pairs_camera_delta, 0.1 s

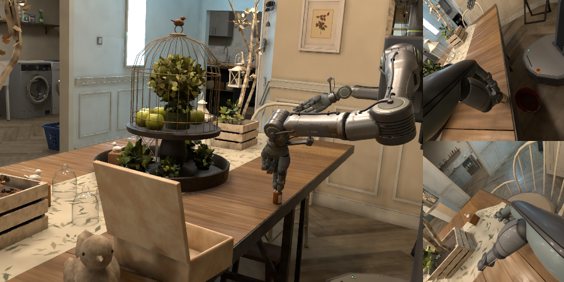R 490 -177 2632, -85 44 -27, -28 6 96, 114, tips 18 -13 147, 25 124 148, 5 125 149, -15 125 145, -33 123 122. L 222 147 1588, -7 98 19, -14 18 -97, 5, tips 21 -43 147, 27 -65 149, 6 -67 147, -12 -51 67, -26 -49 61. Camera 499, 6 -98 -19

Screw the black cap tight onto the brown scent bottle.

R: position x=-1 y=+0 z=+0 rotation rx=+0.1 ry=+0.0 rz=+0.0 | L: position x=-3 y=+7 z=+1 rotation rx=-1.5 ry=+24.5 rz=+4.5 grip=-5 thumb thumb_x=+1 thumb_y=-29 thumb_z=-12 index index_x=-2 index_y=+13 index_z=-6 middle middle_x=+0 middle_y=+12 middle_z=-5 ring ring_x=+0 ring_y=+0 ring_z=+0 little little_x=+1 little_y=+1 little_z=+0
